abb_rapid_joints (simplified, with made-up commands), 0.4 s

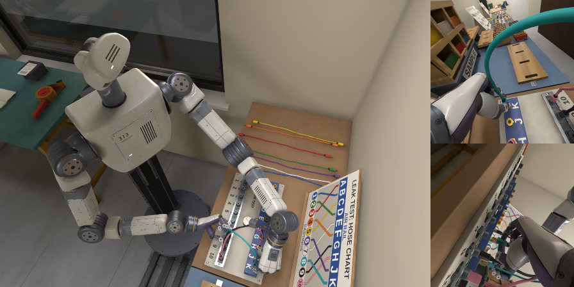R joints 9 18 -53 98 -17 -13 -44, 501 60 62, 96 12 -27, -12 99 0, 1, tips 18 36 106, 19 57 108, 6 45 63, -10 43 55, -22 42 51. L joints 49 10 -32 51 67 -71 -30, 648 54 91, -28 -24 -93, -66 75 0, 2, tips 15 -35 124, 16 -58 125, 7 -45 63, -11 -42 56, -22 -42 51. Torso joints 848. Base. Camera 795 -152 1203, -48 34 -81, 66 74 -8
T_ROB_R: MoveAbsJ [9.1,18.5,-53.3,98.1,-16.7,-13.4,-44.5], v10, fine, tool0;
T_ROB_R: g_MoveTo 0.6;
T_ROB_R: Set_thumb [18.1,35.6,106.0];
T_ROB_R: Set_index [18.6,57.4,108.1];
T_ROB_R: Set_middle [6.4,45.0,63.1];
T_ROB_R: Set_ring [-9.8,43.1,55.5];
T_ROB_R: Set_little [-21.8,42.1,50.9];
T_ROB_L: MoveAbsJ [49.1,10.3,-32.2,51.4,67.1,-71.2,-29.7], v10, fine, tool0;
T_ROB_L: g_MoveTo 2.0;
T_ROB_L: Set_thumb [15.1,-34.7,124.1];
T_ROB_L: Set_index [15.7,-58.2,125.5];
T_ROB_L: Set_middle [6.6,-45.1,63.0];
T_ROB_L: Set_ring [-10.5,-42.3,56.1];
T_ROB_L: Set_little [-22.1,-41.9,51.1];
Set_torso [848.0];
Set_base [0.0,0.0,0.0];

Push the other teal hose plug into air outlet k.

T_ROB_R: MoveAbsJ [6.0,16.4,-50.1,94.9,-20.6,-7.7,-45.7], v40, fine, tool0;
T_ROB_R: g_MoveTo 0.0;
T_ROB_R: Set_thumb [20.8,60.5,88.0];
T_ROB_R: Set_index [24.4,31.4,87.1];
T_ROB_R: Set_middle [6.4,44.3,62.7];
T_ROB_R: Set_ring [-9.9,43.3,55.2];
T_ROB_R: Set_little [-21.2,41.7,51.3];
T_ROB_L: MoveAbsJ [47.7,10.7,-33.3,53.7,64.9,-69.0,-29.5], v30, fine, tool0;
T_ROB_L: g_MoveTo 0.0;
T_ROB_L: Set_thumb [16.9,-49.4,119.1];
T_ROB_L: Set_index [17.9,-43.7,120.3];
T_ROB_L: Set_middle [6.6,-44.6,63.1];
T_ROB_L: Set_ring [-10.7,-42.5,55.7];
T_ROB_L: Set_little [-21.7,-41.9,51.3];
